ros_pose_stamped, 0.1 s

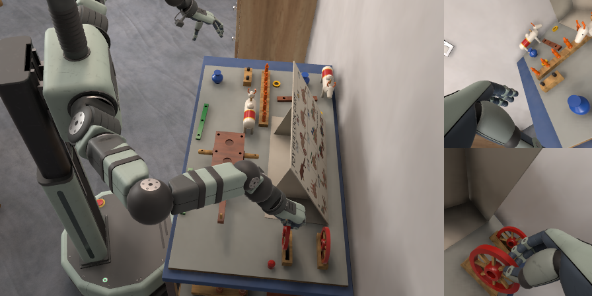R 524 -444 144, 0 0 -100, 95 -31 0, 6, tips 13 30 104, 20 48 105, 5 47 105, -9 36 47. L 467 334 183, 8 0 -100, -99 7 -8, 81, tips 13 10 103, 18 -89 104, 3 -89 105, -11 -90 102. Base. Camera 206 -950 1171, 15 60 -78, 97 -23 2
right_pose: {position: {x: 0.5244, y: -0.4441, z: 0.1445}, orientation: {x: 0.811, y: 0.585, z: 0.001, w: 0.002}}
right_gripper: {position: 0.0055}
right_thumb: {thumb_x: 0.0128, thumb_y: 0.0297, thumb_z: 0.1041}
right_index: {index_x: 0.0198, index_y: 0.0483, index_z: 0.1048}
right_middle: {middle_x: 0.0048, middle_y: 0.0474, middle_z: 0.1052}
right_ring: {ring_x: -0.0087, ring_y: 0.0355, ring_z: 0.0472}
left_pose: {position: {x: 0.4667, y: 0.3340, z: 0.1832}, orientation: {x: -0.680, y: 0.732, z: -0.028, w: 0.028}}
left_gripper: {position: 0.0806}
left_thumb: {thumb_x: 0.0126, thumb_y: 0.0103, thumb_z: 0.1033}
left_index: {index_x: 0.0177, index_y: -0.0890, index_z: 0.1043}
left_middle: {middle_x: 0.0034, middle_y: -0.0895, middle_z: 0.1053}
left_ring: {ring_x: -0.0106, ring_y: -0.0901, ring_z: 0.1021}
base: {forward: 0.0000, left: 0.0000, turn_left: 0.000}

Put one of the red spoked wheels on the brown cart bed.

right_pose: {position: {x: 0.5086, y: -0.3986, z: 0.1546}, orientation: {x: 0.808, y: 0.589, z: 0.003, w: 0.011}}
right_gripper: {position: 0.0000}
right_thumb: {thumb_x: 0.0137, thumb_y: 0.0413, thumb_z: 0.1004}
right_index: {index_x: 0.0191, index_y: 0.0443, index_z: 0.1037}
right_middle: {middle_x: 0.0045, middle_y: 0.0410, middle_z: 0.1023}
right_ring: {ring_x: -0.0086, ring_y: 0.0356, ring_z: 0.0471}
left_pose: {position: {x: 0.4667, y: 0.3343, z: 0.1832}, orientation: {x: -0.680, y: 0.732, z: -0.029, w: 0.027}}
base: {forward: -0.0001, left: 0.0001, turn_left: 0.000}
